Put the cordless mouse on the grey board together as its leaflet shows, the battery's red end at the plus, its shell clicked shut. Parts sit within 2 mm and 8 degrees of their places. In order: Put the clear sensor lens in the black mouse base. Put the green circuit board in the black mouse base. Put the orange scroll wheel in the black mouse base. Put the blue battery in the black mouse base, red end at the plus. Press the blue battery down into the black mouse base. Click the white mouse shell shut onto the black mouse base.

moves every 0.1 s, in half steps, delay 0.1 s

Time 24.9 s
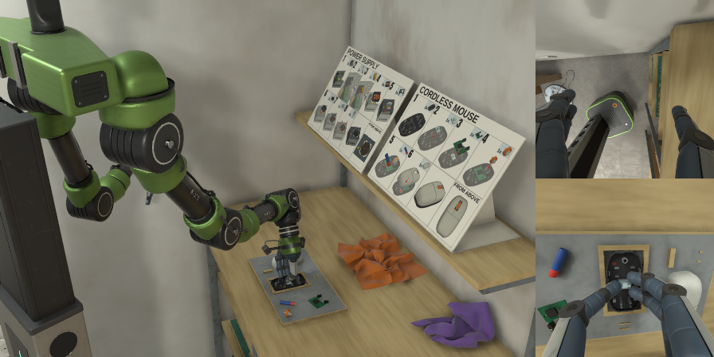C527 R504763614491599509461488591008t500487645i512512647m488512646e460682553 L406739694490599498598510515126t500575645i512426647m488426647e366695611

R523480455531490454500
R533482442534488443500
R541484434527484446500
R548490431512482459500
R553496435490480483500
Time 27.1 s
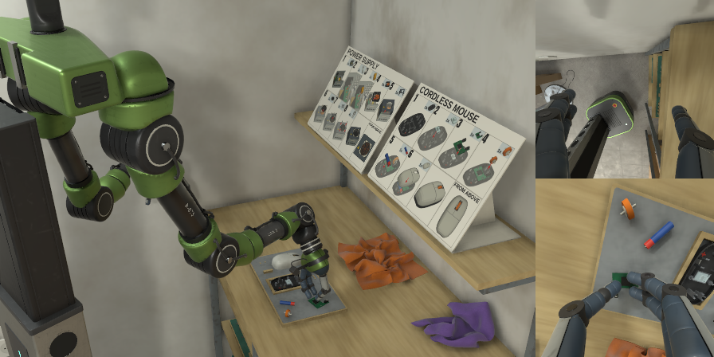C527 R524763590500600500436500576008t500487645i512512647m488512646e458689538 L406739694490599498598510515126t500575645i512426647m488426647e366695611

R500512500
R498514499
R500510497
R500506497
hold
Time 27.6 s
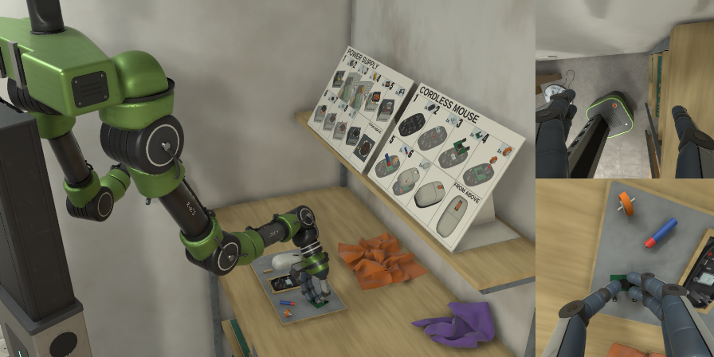C527 R524766591500600500436500577008t500487645i512512647m488512646e459689539 L407739694490599498598510515126t500575645i512426647m488426647e366695611

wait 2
Rt500503500i500496500m500496500
Rt500504500i500495500
Rt500504500i500495500m500495500
Rt500504500i500495500m500495500
Rt500504500m500495500
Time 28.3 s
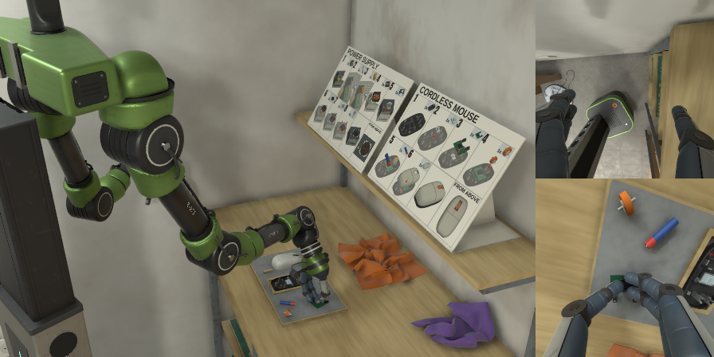C527 R524766590500600500436500577001t500490645i512508647m488509647e459688539 L406739694490599498598510515126t500575645i512426647m488426647e366695611

R498492499t500501500i500498500m500499500
R498482499t500504498i500497498m500497498
R494472501505500496500i500497498m500496498
R491464506513502489500t500504498m500496498
R478462516528506478500
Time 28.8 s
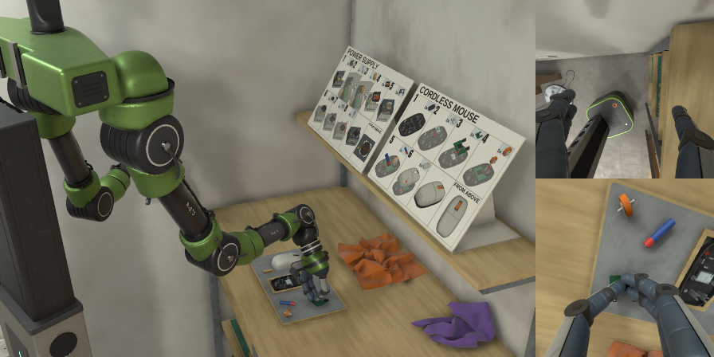C527 R524764591501600500436500577000t500492645i512503646m488508647e458689538 L407739694490599498598510515126t500575645i512426647m488426647e366695611

R467462528542512466500
R455468541550516462500
R448474551549518467500
R445482561532520484500
R447490565512520504500
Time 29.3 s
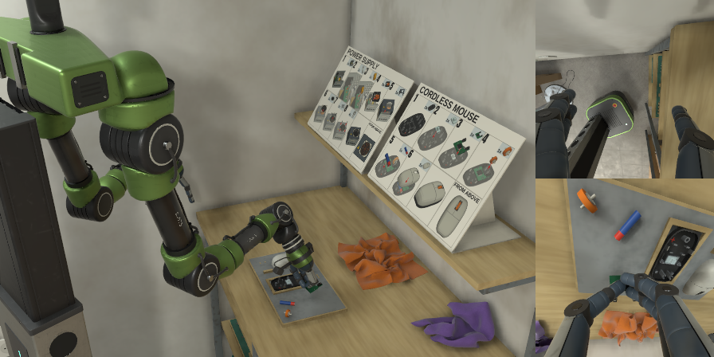C527 R517757598523594526442492581000t500492645i512503645m488508647e446695526 L406739694490599498598510515126t500575645i512426647m488426647e366695611

R453498567488520526500
R457504565469516542500
R465508554464514546500
R472508539466510540500
R482508521474506528500
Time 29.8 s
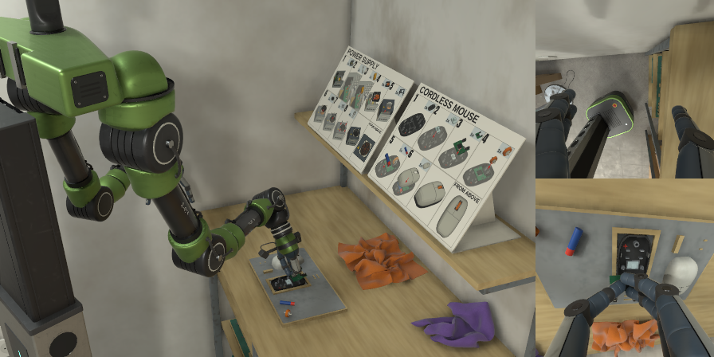C527 R507757612511598517455490589000t500492645i512503645m488508647e452689542 L407739694490599498598511515126t500575645i512426647m488426647e367695612

R488508509484504518500
hold
R497502498
hold
hold
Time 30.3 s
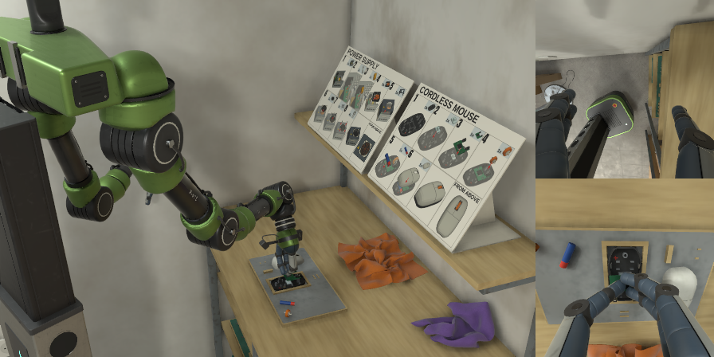C527 R505759614498600505459495591000t500492645i512503645m488508647e458682554 L406739694490599498598510515126t500575645i512426647m488426647e366695611

hold
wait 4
R498500499500502497500
R499506502502504491500
R499510502501504488500
R499512502
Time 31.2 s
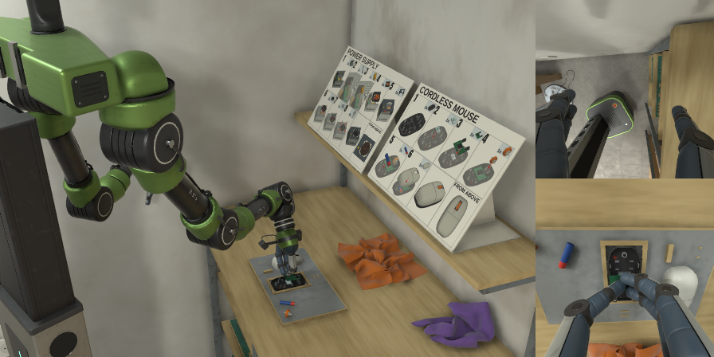C527 R505760615501600505460496592000t500492645i512503645m488508647e458682554 L406739694490599498598510515126t500575645i512426647m488426647e366695611

R498512499
R500512497
R500514497
R500514497
R500512497
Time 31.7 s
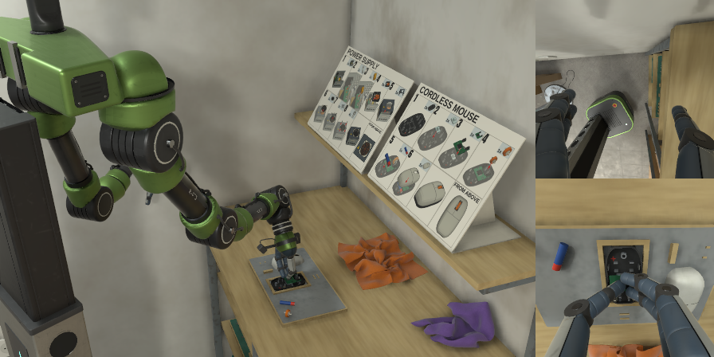C527 R505763615504600505461497592000t500492645i512503645m488508647e458681555 L406739694490599498598510515126t500575645i512426647m488426647e366695611

R500510497
hold
hold
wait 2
Rt500501499i500501500m500498498
Rt500497500i500507501m500502499
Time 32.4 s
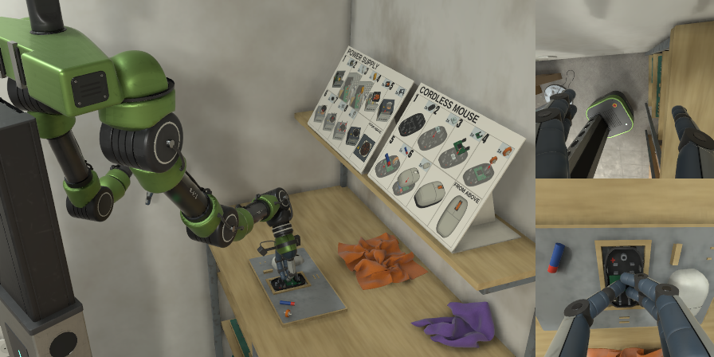C527 R505764615504600505461497592000t500492645i512503645m488508647e458681555 L406739694490599498598510515126t500575645i512426647m488426647e366695611

Rt500493501i500510501m500505500
Rt500493501m500506500
hold
Rt500498500m500502500
hold
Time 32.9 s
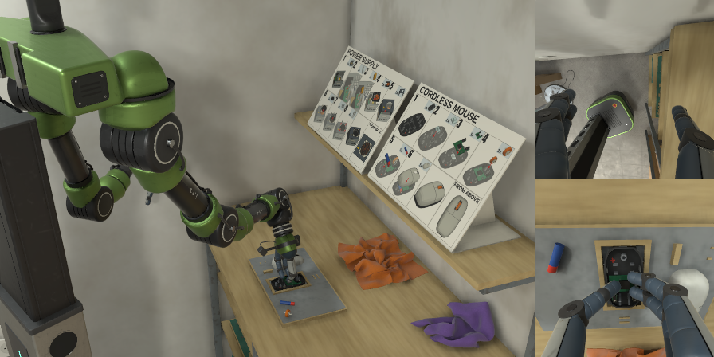C527 R505764615504600505461497592011t500485646i512513646m488514646e458681555 L406739694490599498598510515126t500575645i512426647m488426647e366695611

hold
R500494497
R500486497
R500480493501500498500
R498474486506500495500
R498472469514500488500
R498468452523498479500
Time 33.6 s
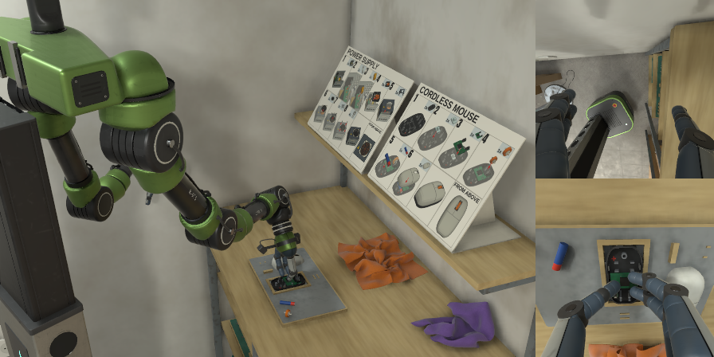C527 R505762615504600506461496592011t500485645i512513647m488514646e457683553 L406739694490599498598510515126t500575645i512426647m488426647e366695611

R496472428530498472500
R495474412538496468500
R496482398537496470500
R496486393532494476500
R499494393521494485500
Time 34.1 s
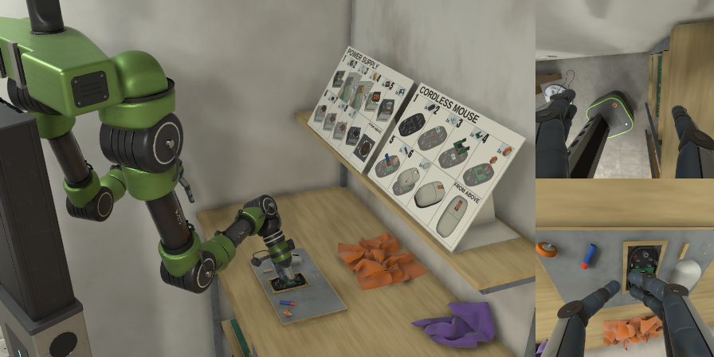C527 R504756601522594527457484589011t500485645i512513647m488514646e444695526 L406739694490599498598510515126t500575645i512426647m488426647e366695611

R500500398511494495500
R502508410505496504500
R501512424500496507500
R500516443497496508500
R498516462
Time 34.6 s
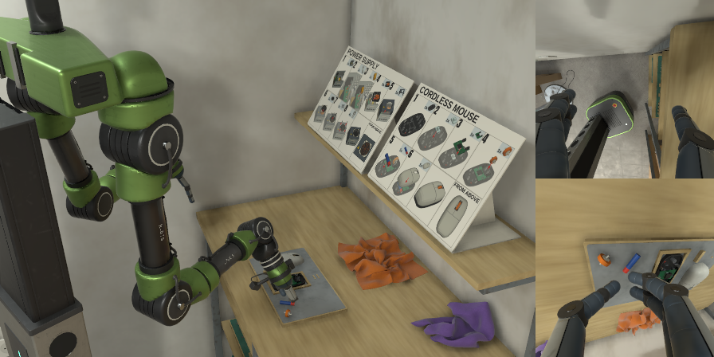C527 R505757582523590536453478586011t500485645i512513647m488514646e433698507 L407739694490599498598510515126t500575645i512426647m488426647e367695612

R498514479
R500508490499500502500
hold
hold
R498498499
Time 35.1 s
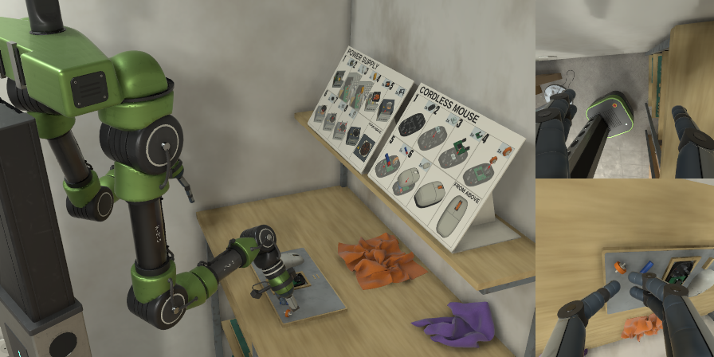C527 R505759577521591535453478585011t500485645i512513647m488514646e431698505 L406739694490599498598510515126t500575645i512426647m488426647e367695612

hold
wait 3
R498504499
R497508500502500501500
R497512500
R498514499
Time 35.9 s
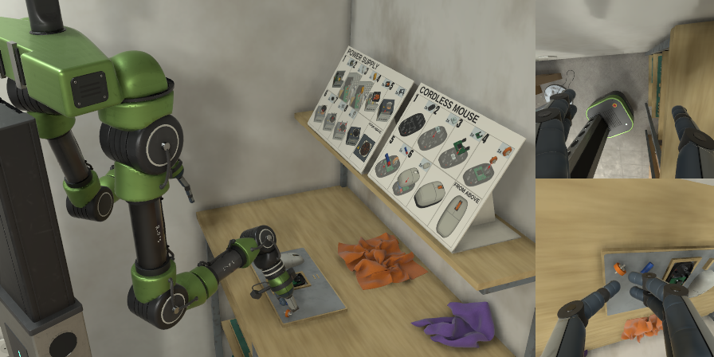C527 R504760577520591535453478585011t500485645i512513647m488514646e431698505 L406739694490599498598510515126t500575645i512426647m488426647e367695612

R500514497
R501514498
R501514498
R498510499
R498508499
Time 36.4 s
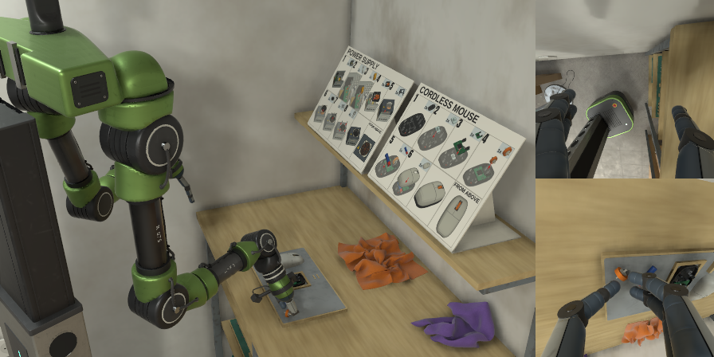C527 R505763577520591535453477585011t500485645i512513647m488514646e431698505 L406739694490599498598510515126t500575645i512426647m488426647e367695612

hold
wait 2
Rt500501500i500499500
Rt500505500i500495500m500495500
hold
Rt500505500i500495500m500495500
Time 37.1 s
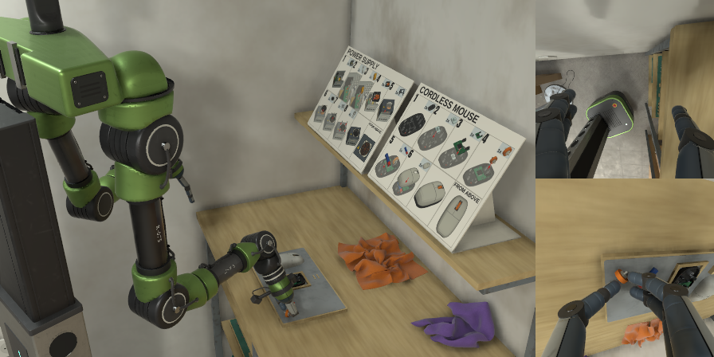C527 R504764577520591535453477585009t500486645i512512647m488513647e432698505 L406739694490599498598510515126t500575645i512426647m488426647e367695612

Rt500505500i500495500m500495500
Rt500505500i500495500m500495500
Rt500502499i500498499m500499499
Ri500498498
R500500497
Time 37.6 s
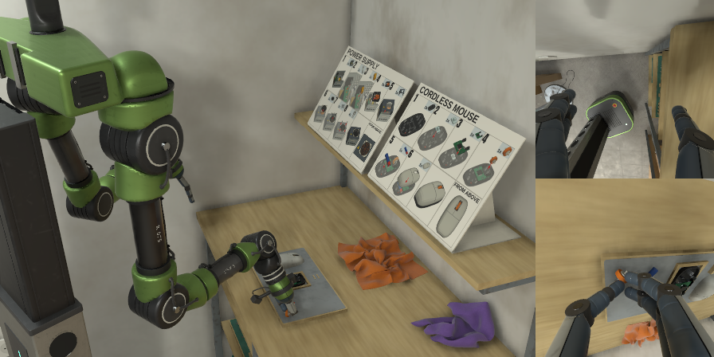C527 R504764577520591536453477585000t500491646i512508648m488506647e432698505 L406739694490599498598510515126t500575645i512426647m488426647e367695612

R500494497
R500486497i500497499
R500476503500502500500
R501470508502506501500
R505466526505516504500
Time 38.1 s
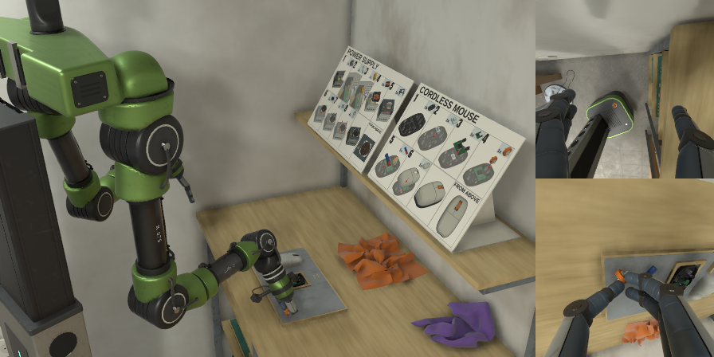C527 R504762577520591535453477585000t500491645i512509647m488507646e431698505 L407739694490599498598510515126t500575645i512426647m488426647e367695612

R510466544508528506500
R514468565511540508500
R516472583512552511500
R519480596507560510500
R520486604503566510500
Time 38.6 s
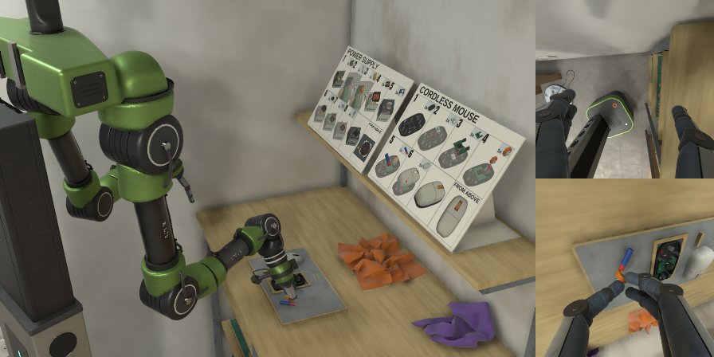C527 R507756588524590536474470592000t500491645i512509647m488507646e438697514 L406739694490599498598510515126t500575645i512426647m488426647e367695612

R521494607498568506500
R520498604493566502500
R518504590491560498500
R513508574490550497500
R508512550492536497500
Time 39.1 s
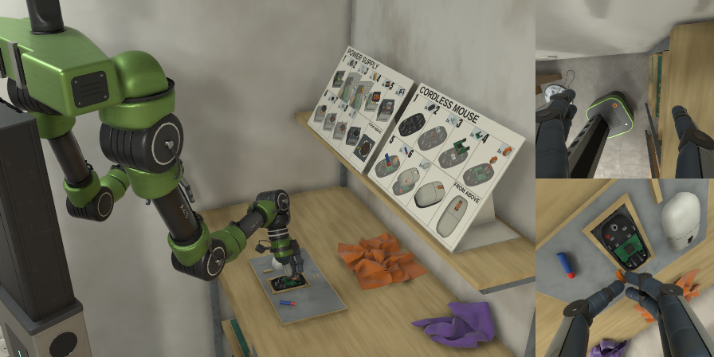C527 R512755609535591520520472594000t500491645i512508647m488507646e452690540 L407739694490599498598511515126t500575645i512426647m488426647e367695611

R505512531495524496500
R502510514
hold
hold
hold
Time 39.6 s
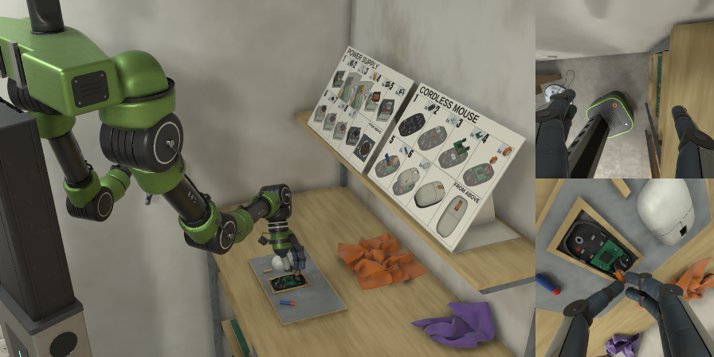C527 R513758616540591510536475590000t500491645i512508647m488507646e457683552 L406739694490599498598510515126t500575645i512426647m488426647e366695611

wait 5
R500500497
R500504500499496502500
R500508500499494502500
R500512500497494500500
R498512499500496500500
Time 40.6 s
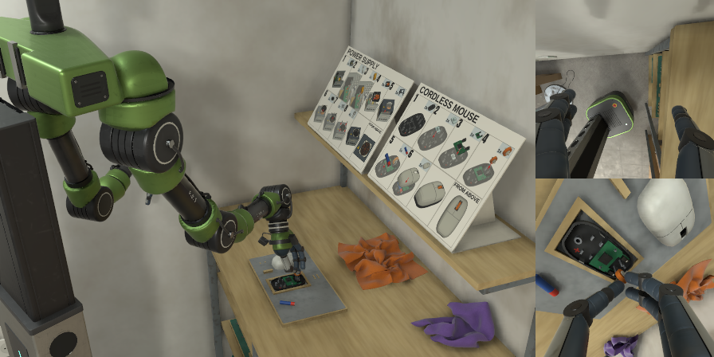C527 R513759617539591510534475591000t500491645i512508647m488507646e457683553 L406739694490599498598510515126t500575645i512426647m488426647e366695611

R500512497
R500512497
R500510497
R500508497
hold
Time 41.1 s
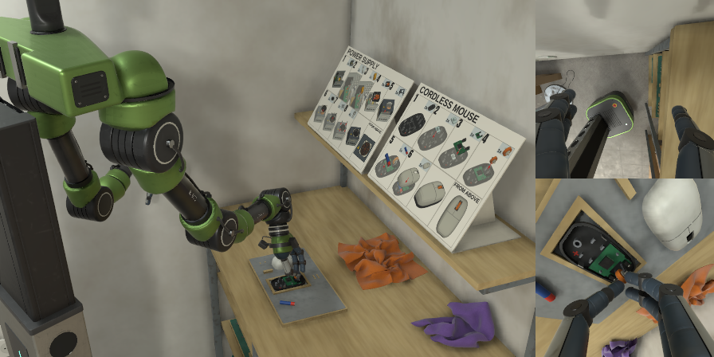C527 R513762617539591511533475591000t500491645i512508647m488507646e458682553 L406739694490599498598510515126t500575645i512426647m488426647e366695611

hold
hold
Ri500498499
Rt500501500i500499500
Rt500499500i500501500m500501500
Rt500497500i500503500m500503500
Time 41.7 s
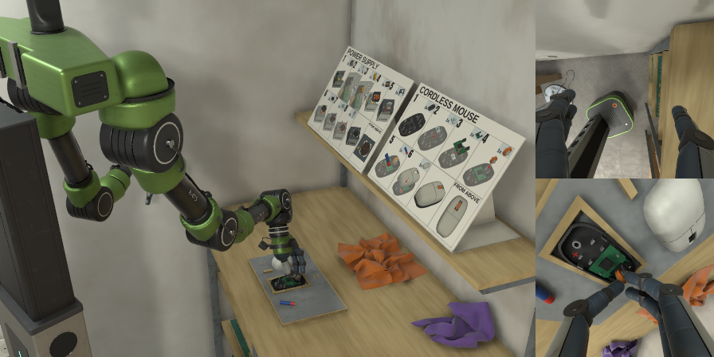C527 R513762617539591511533475591000t500491645i512509647m488507646e458682553 L406739694490599498598510515126t500575645i512426647m488426647e366695611

Rt500496500i500504500m500504500
Rt500494500i500506500m500506500
Rt500487500i500513500m500514501
Rt500480500i500520500m500522501
Rt500482500i500518500
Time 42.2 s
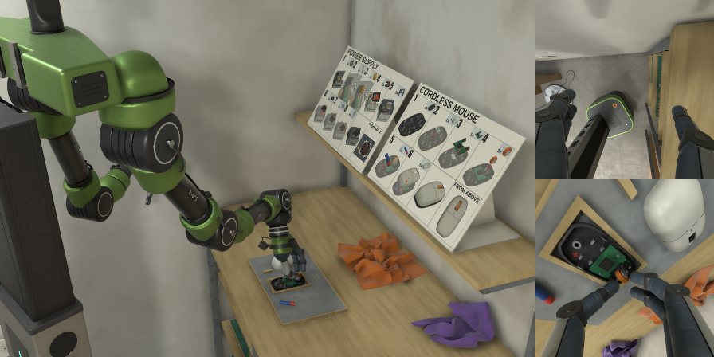C527 R513762617539591511533475591019t500481646i512518647m488517646e458682553 L406739694490599498598510515126t500575645i512426647m488426647e366695611

Rt500488500
hold
Rm500502500
R500494497
R500486497m500501500
R498478496
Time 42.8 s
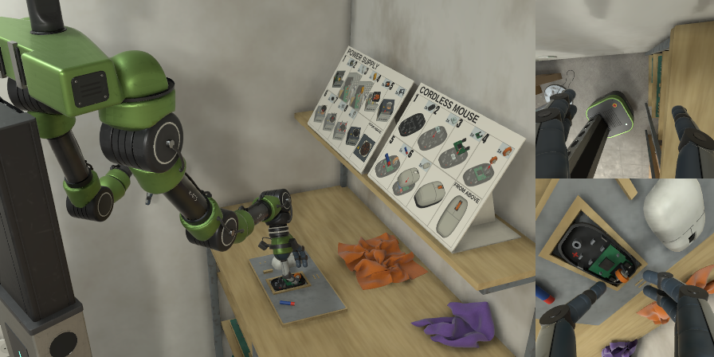C527 R513762617539591511533475591050t500466646i512533647m488533647e458682553 L406739694490599498598510515126t500575645i512426647m488426647e366695611

R497476490506506502500
R496478482516516505500
R492480467532530511500
R487484453545544520500
R481488441553554529500
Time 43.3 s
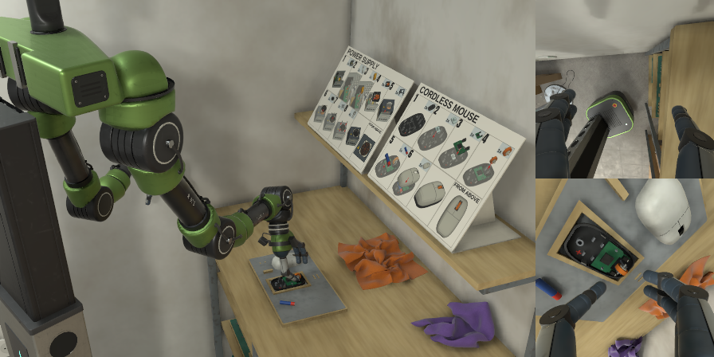C527 R512758615538591515540469586050t500466646i512533647m488533647e456686547 L406740694490599498598510515126t500575645i512426647m488426647e366695611

R480494436554562535500
R480498433549568541500
R480502433542570548500
R478508435531572552500
R479512437520570554500
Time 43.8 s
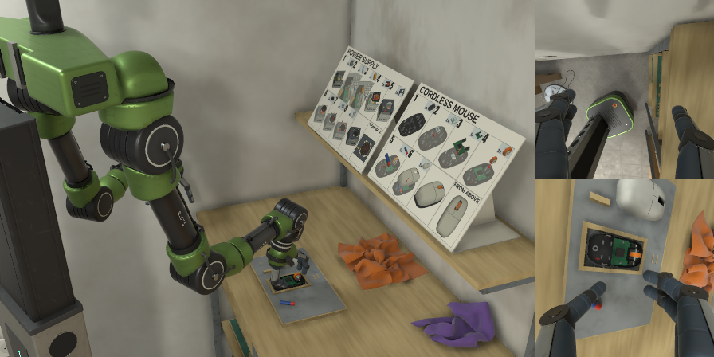C527 R508757603526590534580460545050t500466646i512533647m488533647e451694527 L406739694490599498598510515126t500575645i512426647m488426647e366695611

R481516444511564550500
R484518454504552542500
R488522466502536531500
R492520477500524520500
R497514488
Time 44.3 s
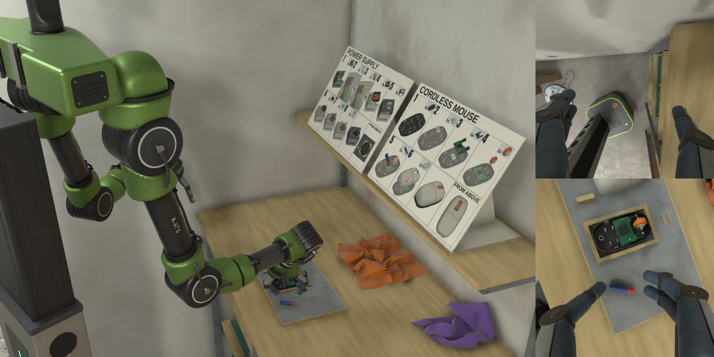C527 R504760592510594534599489503050t500466646i512533647m488533647e449696520 L407739694490599498598510515126t500575645i512426647m488426647e367695611

hold
hold
hold
R498498499
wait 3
R500502500
R502506501
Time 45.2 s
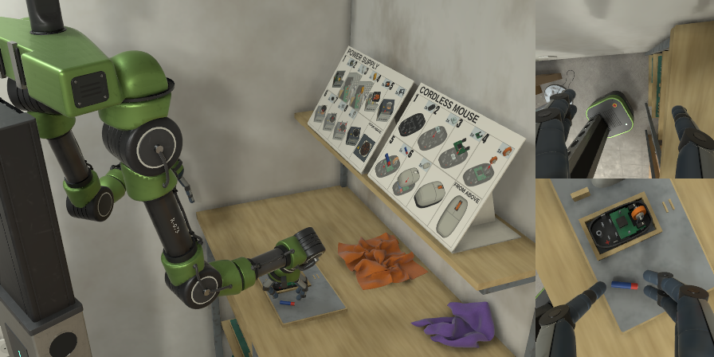C527 R504762591508594533600493497050t500466646i512533647m488533647e449696519 L407739694490599498598510515126t500575645i512426647m488426647e366695611

R500510503
R500512500
R498514499
R498514499
R498514499
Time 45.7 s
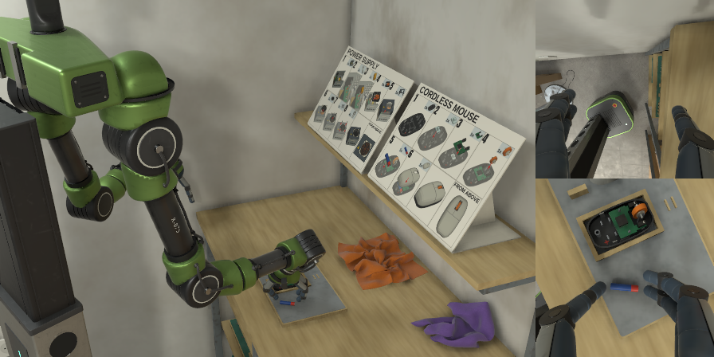C527 R504765591508594533600493497050t500466646i512533647m488533647e450695520 L407739694490599498598510515126t500575645i512426647m488426647e366695611

R498510499
R500508497
hold
hold
hold
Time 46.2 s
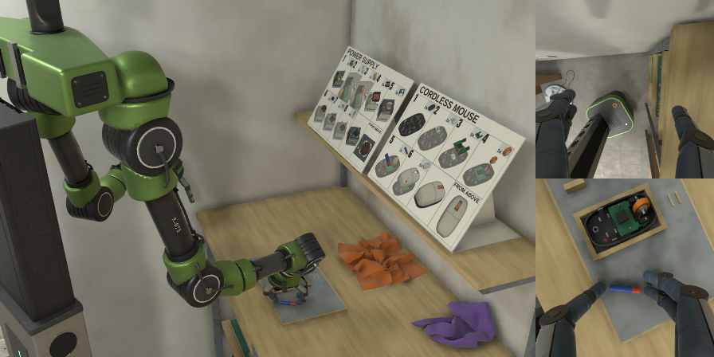C527 R504767591508594533600493497050t500466646i512533647m488533647e450695520 L407739694490599498598510515126t500575645i512426647m488426647e366695611

Rt500502500i500498500m500498500
Rt500505500i500495500m500495500
Rt500505500
Rt500505500i500494500m500495500
Rt500502500i500499500m500499500
Rt500504499i500497499m500497499
Rt500505499i500497499m500496499
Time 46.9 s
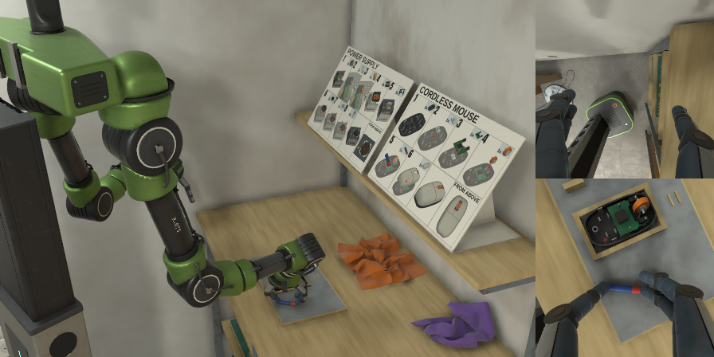C527 R504767591508594533600493497040t500471646i512527647m488529647e450695520 L407739694490599498598510515126t500575645i512426647m488426647e366695611

R498494499i500496499
R498486499m500495499
R499476502500504500500
R498470506503510500500
R497468515506522499500t500504499
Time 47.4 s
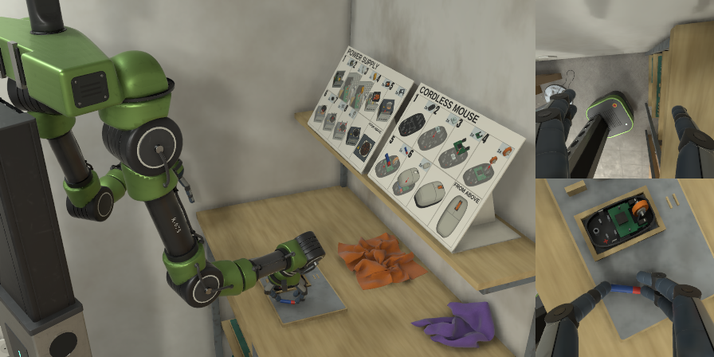C527 R504765591508594533600493497037t500473645i512524646m488529647e450695520 L407739694490599498598510515126t500575645i512426647m488426647e366695611

R494468525511536498500
R493472537514550498500
R490478547516562499500
R490484555513572502500
R489490559508578506500
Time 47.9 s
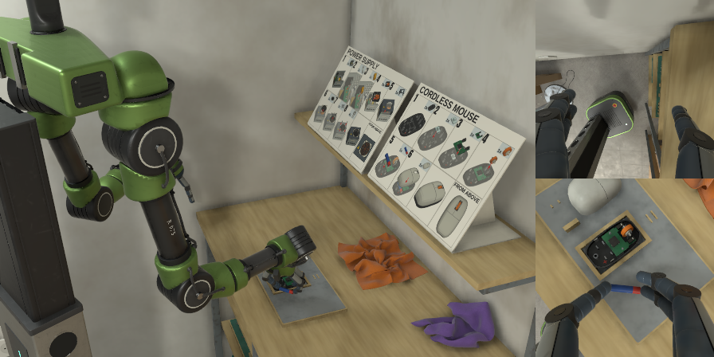C527 R503759598518592536595493470036t500473645i512524646m488529647e444697517 L407739694490599498598510515126t500575645i512426647m488426647e366695611

R489496559502578507500
R492500558495574506500
R492506551492566507500
R494510545491556506500
R494514532492540504500
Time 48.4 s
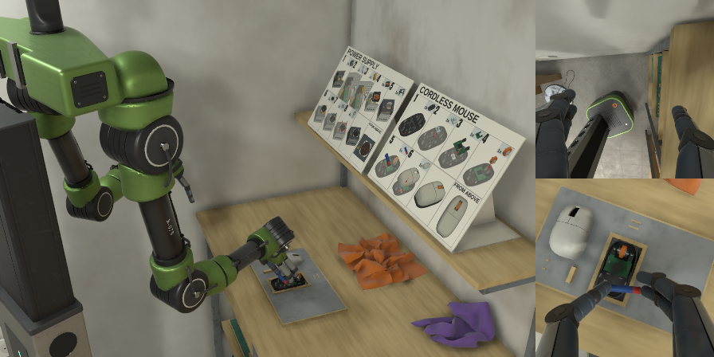C527 R502759610531593522566496425036t500473645i512524646m488529647e442697518 L406739694490599498598511515126t500575645i512426647m488426647e367695612

R496514522494528501500
R496512509
hold
hold
hold
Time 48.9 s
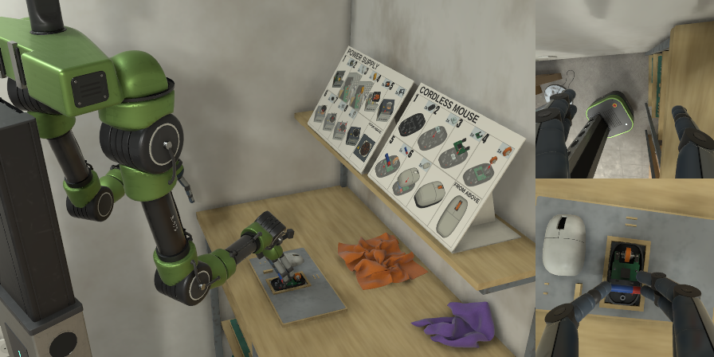C527 R501762614533594511549493413036t500473645i512524646m488529647e443696522 L406739694490599498598510515126t500575645i512426647m488426647e367695611

hold
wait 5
R500504500
R500508503497500500500
R500512503
R500512500
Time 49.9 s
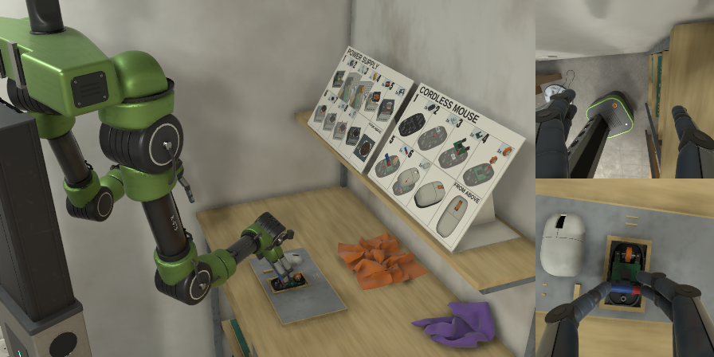C527 R501763615533594511549493413036t500473645i512524646m488529647e443696522 L406739694490599498598510515126t500575645i512426647m488426647e366695611

R498512499
R500508497
hold
hold
hold
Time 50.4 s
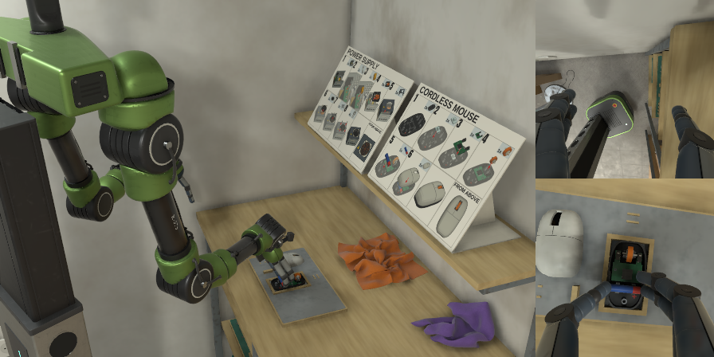C527 R501765615533594510549492413036t500473645i512524646m488529647e444696523 L406739694490599498598510515126t500575645i512426647m488426647e366695611

Rt500502500m500496500
Rt500501500m500499500
R498498499t500499500i500501500m500501500
Rt500498500i500503500m500502500
Rt500497500i500504500m500503500
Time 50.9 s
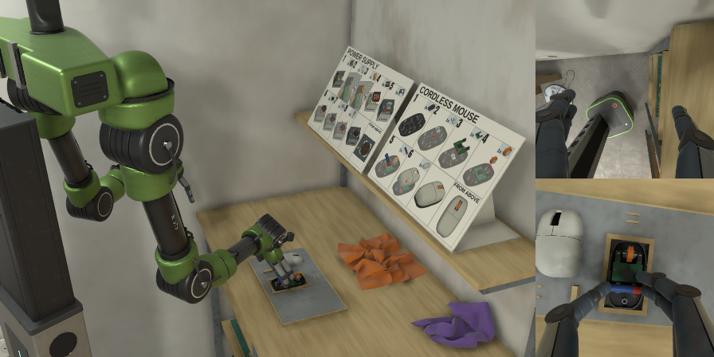C527 R501765615532594510549492413038t500472645i512524646m488530647e444696523 L406739694490599498598510515126t500575645i512426647m488426647e366695611

Rt500497500
Ri500504500
Rm500499500
R500496497t500499500
R500486497i500502501
R497476500t500499500
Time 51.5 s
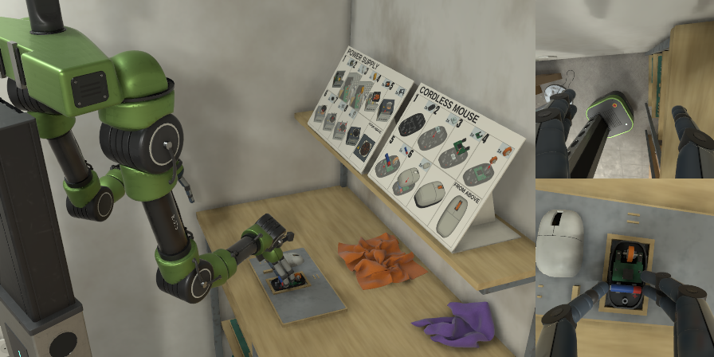C527 R501765615532594510549492413045t500469645i512530646m488531647e444696523 L406739694490599498598510515126t500575645i512426647m488426647e366695611

R491478523
R483486540
R482498541
R488506531
R494512515
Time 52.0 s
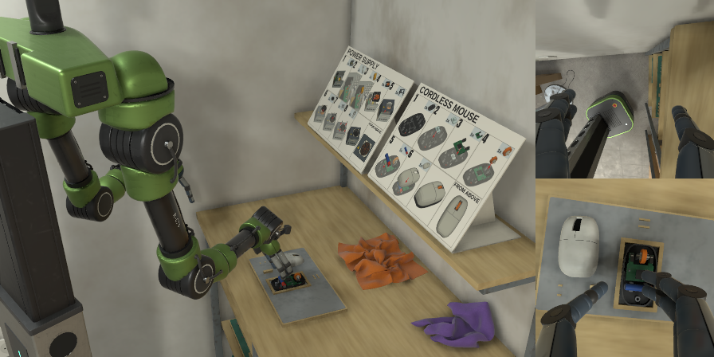C527 R499762620533594510549492413046t500468645i512531647m488531647e445695526 L406739694490599498598510515126t500575645i512426647m488426647e366695611

R496514505
R498514499
R498512496
R500510497
R500506497
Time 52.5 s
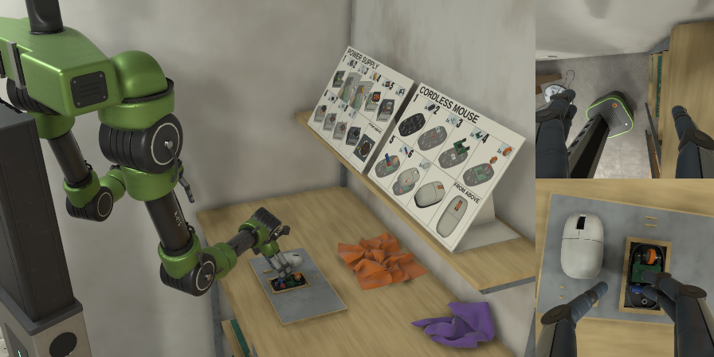C527 R498764622533594510549492413046t500468645i512531647m488532647e445695528 L406739694490599498598510515126t500575645i512426647m488426647e367695611

R500494497
R499482494m500498500
R499480494
Rm500499500
R500494497m500501500
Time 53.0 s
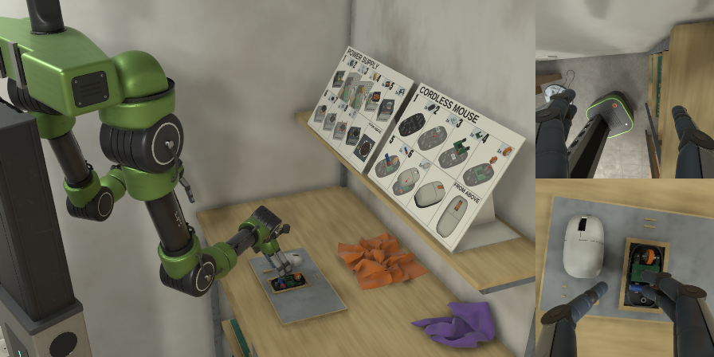C527 R498762622532594510549492413045t500468645i512531647m488530647e445695527 L407739694490599498598510515126t500575645i512426647m488426647e367695611

Rm500501500
hold
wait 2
R500496497t500499500i500501500m500501500
R500486500504500501500t500491500i500509500m500509500
R500474503510500503500t500489500i500511500m500511500
